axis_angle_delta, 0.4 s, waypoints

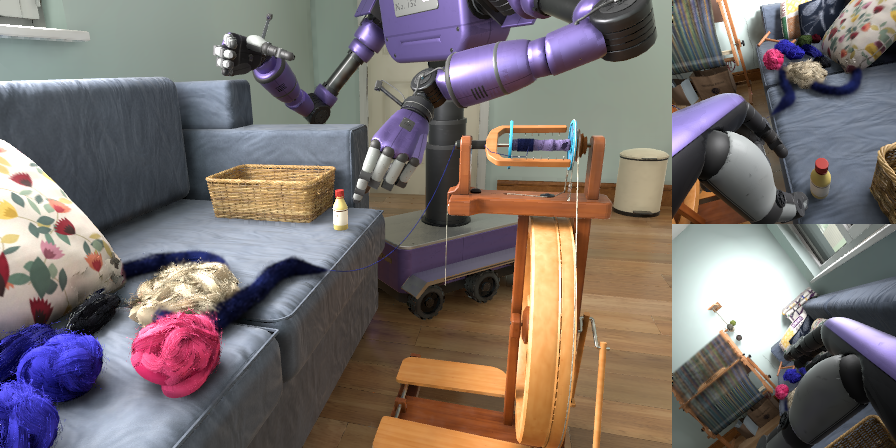R 767 33 959, -17 97 -19, 97 20 13, 168, tips 26 -18 216, 37 182 218, 7 183 219, -22 184 213, -49 181 180. L 648 452 585, 36 -30 -88, -64 -76 0, 44, tips 27 -33 217, 27 -131 220, 11 -76 130, -17 -70 116, -37 -68 104. Camera 1267 1570 885, -41 -86 -29, -90 44 -4

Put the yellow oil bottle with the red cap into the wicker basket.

right position: 0.0 0.0 0.0; thumb: 0.0 0.0 0.0
left position: 2.6 -2.6 -2.7; rotation: 0.37 0.90 -0.24 0.2; gripper: 4.4; thumb: 0.0 0.0 0.0; index: 0.0 0.0 -0.1; middle: 0.0 0.0 0.0; ring: 0.0 0.0 0.0; little: 0.0 0.0 0.0
